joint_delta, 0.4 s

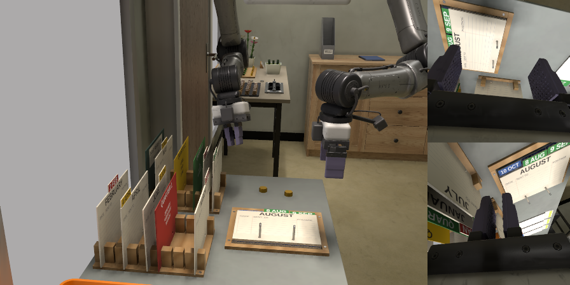R joints -32 -7 -3 124 3 -76 10, 242 -159 184, 28 17 -94, 17 96 22, 13. L joints 33 16 -56 85 35 -93 -41, 472 69 216, 0 0 -100, 100 -3 0, 94. Torso joints 602. Camera 1449 -102 593, -94 -9 -32, -10 100 0

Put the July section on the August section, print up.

R556551494535456278467500 L500500500500500500500500
